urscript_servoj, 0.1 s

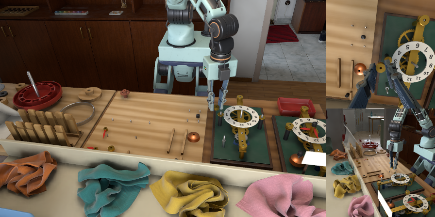R joints 5 36 39 97 -27 56 -159, 498 198 129, 0 -1 -100, -39 92 -1, 22. Torso joints 312. Base. Camera 1243 196 681, -77 -20 -61, -21 98 -6
servoj([0.0904, 0.6358, 0.6779, 1.7016, -0.4730, 0.9775, -2.7733])
rq_move(214)
set_torso([0.312])
set_base([0.000, 0.000, 0.0000])

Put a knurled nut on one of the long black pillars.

servoj([0.0726, 0.6590, 0.7061, 1.7116, -0.5112, 0.9576, -2.8558])
rq_move(232)
set_base([0.000, 0.000, -0.0004])
